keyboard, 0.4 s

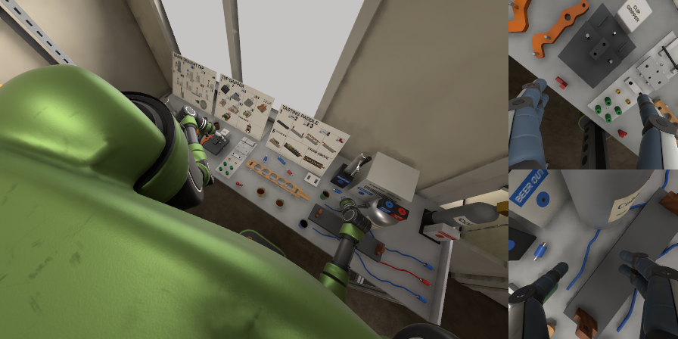R 478 878 198, 43 90 6, 15 -1 -99, 74, tips 0 -46 146, 12 45 147, -12 45 147. L -255 833 607, -1 100 5, 100 0 9, 126, tips 0 75 145, 12 -74 147, -12 -74 147. Base. Camera 990, 0 89 45, 100 0 0

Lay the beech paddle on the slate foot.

B -4 51 -1.7
